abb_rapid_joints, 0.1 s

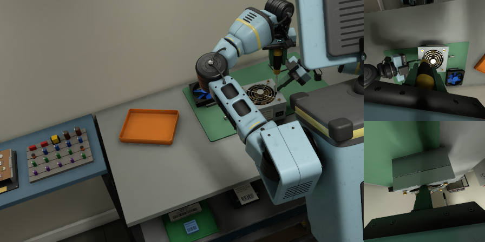R joints 82 24 -63 83 97 -58 -47, 553 21 113, 3 80 -60, -100 3 0, 0. L joints 124 18 -83 85 -79 101 -126, 503 52 285, 0 -1 -100, 27 96 -1, 31. Torso joints 441. Base. Camera -572 575 1235, 69 -10 -71, -26 -96 -13
T_ROB_R: MoveAbsJ [81.8,23.9,-62.8,82.7,96.5,-57.6,-46.9], vmax, fine, tool0;
T_ROB_R: g_MoveTo 0.0;
T_ROB_L: MoveAbsJ [124.4,17.6,-82.9,85.3,-79.2,100.9,-126.3], vmax, fine, tool0;
T_ROB_L: g_MoveTo 30.6;
Set_torso [441.1];
Set_base [0.0,0.0,0.0];

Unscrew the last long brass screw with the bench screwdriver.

T_ROB_R: MoveAbsJ [81.8,23.7,-63.3,82.2,96.0,-57.9,-46.7], vmax, fine, tool0;
T_ROB_R: g_MoveTo 0.3;
T_ROB_L: MoveAbsJ [123.5,17.1,-81.2,86.1,-79.9,102.0,-147.8], vmax, fine, tool0;
T_ROB_L: g_MoveTo 0.0;
Set_torso [440.3];
Set_base [-0.1,0.1,0.0];
